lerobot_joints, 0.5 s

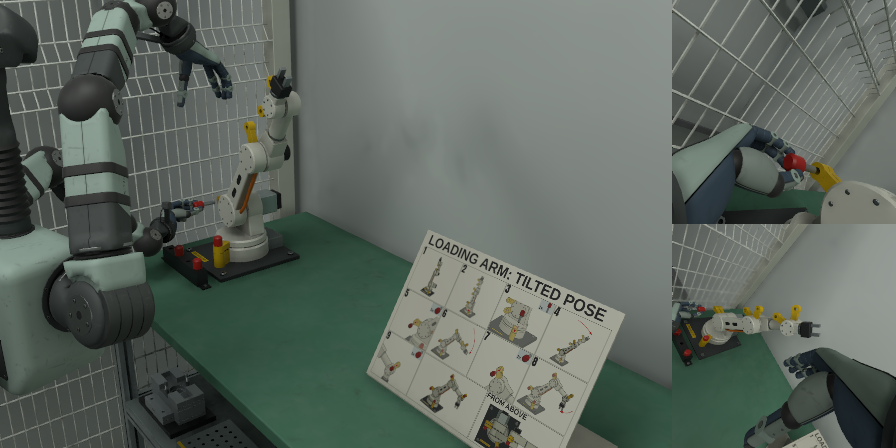R joints 169 -17 33 53 51 -72 -15, 469 13 1362, 0 0 -100, 100 0 0, 81, tips 13 -10 103, 18 89 104, 3 90 105, -11 90 102. L joints 105 33 23 83 -13 68 43, 706 338 993, 96 -26 -1, -26 -96 -9, 14, tips 14 -27 104, 20 -56 105, 5 -51 105, -9 -36 47. Torso joints 720. Base. Camera -455 -1053 1657, 72 58 -37, 62 -78 -1
{"right_j1.pos": 169.2, "right_j2.pos": -16.9, "right_j3.pos": 33.0, "right_j4.pos": 53.0, "right_j5.pos": 50.9, "right_j6.pos": -71.9, "right_j7.pos": -15.2, "right_grip.pos": 100, "right_thumb_x.pos": 12.5, "right_thumb_y.pos": -10.3, "right_thumb_z.pos": 103.3, "right_index_x.pos": 17.8, "right_index_y.pos": 89.0, "right_index_z.pos": 104.3, "right_middle_x.pos": 3.3, "right_middle_y.pos": 89.6, "right_middle_z.pos": 105.3, "right_ring_x.pos": -10.6, "right_ring_y.pos": 89.9, "right_ring_z.pos": 102.2, "left_j1.pos": 105.3, "left_j2.pos": 32.6, "left_j3.pos": 22.8, "left_j4.pos": 83.1, "left_j5.pos": -13.2, "left_j6.pos": 67.7, "left_j7.pos": 43.1, "left_grip.pos": 17, "left_thumb_x.pos": 13.8, "left_thumb_y.pos": -27.1, "left_thumb_z.pos": 104.3, "left_index_x.pos": 20.0, "left_index_y.pos": -55.6, "left_index_z.pos": 105.3, "left_middle_x.pos": 4.5, "left_middle_y.pos": -50.8, "left_middle_z.pos": 104.9, "left_ring_x.pos": -8.7, "left_ring_y.pos": -36.1, "left_ring_z.pos": 46.5, "t1.pos": 720.4, "forward.pos": 0.0, "left.pos": 0.0, "turn_left.pos": 0.0}

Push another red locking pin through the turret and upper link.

{"right_j1.pos": 169.2, "right_j2.pos": -16.9, "right_j3.pos": 33.0, "right_j4.pos": 53.0, "right_j5.pos": 50.9, "right_j6.pos": -71.9, "right_j7.pos": -15.2, "right_grip.pos": 100, "right_thumb_x.pos": 12.5, "right_thumb_y.pos": -10.3, "right_thumb_z.pos": 103.3, "right_index_x.pos": 17.8, "right_index_y.pos": 89.0, "right_index_z.pos": 104.3, "right_middle_x.pos": 3.3, "right_middle_y.pos": 89.6, "right_middle_z.pos": 105.3, "right_ring_x.pos": -10.6, "right_ring_y.pos": 89.9, "right_ring_z.pos": 102.2, "left_j1.pos": 103.0, "left_j2.pos": 31.3, "left_j3.pos": 23.9, "left_j4.pos": 78.7, "left_j5.pos": -13.1, "left_j6.pos": 65.8, "left_j7.pos": 43.9, "left_grip.pos": 0, "left_thumb_x.pos": 14.4, "left_thumb_y.pos": -41.0, "left_thumb_z.pos": 99.4, "left_index_x.pos": 19.1, "left_index_y.pos": -47.6, "left_index_z.pos": 103.5, "left_middle_x.pos": 4.6, "left_middle_y.pos": -45.0, "left_middle_z.pos": 102.4, "left_ring_x.pos": -8.7, "left_ring_y.pos": -36.2, "left_ring_z.pos": 46.5, "t1.pos": 720.4, "forward.pos": 0.0, "left.pos": 0.0, "turn_left.pos": 0.0}
